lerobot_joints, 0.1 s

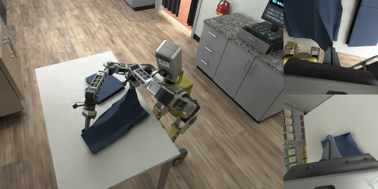R joints 105 28 -101 71 -76 50 -130, 641 -73 904, 48 44 -76, 0 -87 -50, 3. L joints 133 -5 -92 92 -44 70 -87, 246 -161 970, -7 -24 -97, 0 -97 24, 2. Torso joints 233. Base. Camera 814 678 1937, -43 -55 -72, -80 59 3
{"right_j1.pos": 105.4, "right_j2.pos": 27.5, "right_j3.pos": -101.3, "right_j4.pos": 71.0, "right_j5.pos": -75.9, "right_j6.pos": 50.1, "right_j7.pos": -130.0, "right_grip.pos": 3, "left_j1.pos": 133.0, "left_j2.pos": -4.9, "left_j3.pos": -91.5, "left_j4.pos": 92.0, "left_j5.pos": -43.8, "left_j6.pos": 70.1, "left_j7.pos": -87.0, "left_grip.pos": 2, "t1.pos": 232.8, "forward.pos": 0.0, "left.pos": 0.0, "turn_left.pos": 0.0}

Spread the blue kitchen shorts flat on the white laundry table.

{"right_j1.pos": 104.3, "right_j2.pos": 28.8, "right_j3.pos": -101.3, "right_j4.pos": 71.6, "right_j5.pos": -76.1, "right_j6.pos": 49.1, "right_j7.pos": -130.8, "right_grip.pos": 0, "left_j1.pos": 132.4, "left_j2.pos": -7.0, "left_j3.pos": -92.8, "left_j4.pos": 92.5, "left_j5.pos": -46.3, "left_j6.pos": 66.1, "left_j7.pos": -85.4, "left_grip.pos": 0, "t1.pos": 232.9, "forward.pos": 0.0, "left.pos": 0.0, "turn_left.pos": 0.0}
